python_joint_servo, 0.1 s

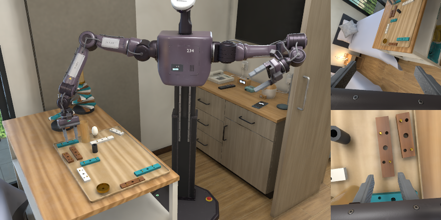R joints -5 102 -55 85 -18 25 -124, 286 -606 71, 20 15 -97, 61 -79 0, 44. L joints 92 100 -69 107 -77 60 158, 387 332 472, 20 -84 -50, -55 33 -77, 110. Torso joints 867. Base. Camera 1786 100 951, -91 -11 -41, -12 99 0
right.servo_j([-0.095, 1.787, -0.958, 1.482, -0.308, 0.440, -2.170])
right.gripper.move(0.044)
left.servo_j([1.605, 1.746, -1.212, 1.869, -1.349, 1.048, 2.757])
left.gripper.move(0.110)
torso.move(0.867)
base.move(0.000, 0.000, 0.000)

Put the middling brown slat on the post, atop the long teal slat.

right.servo_j([-0.113, 1.708, -0.855, 1.436, -0.409, 0.407, -2.243])
left.servo_j([1.605, 1.747, -1.212, 1.870, -1.349, 1.049, 2.756])
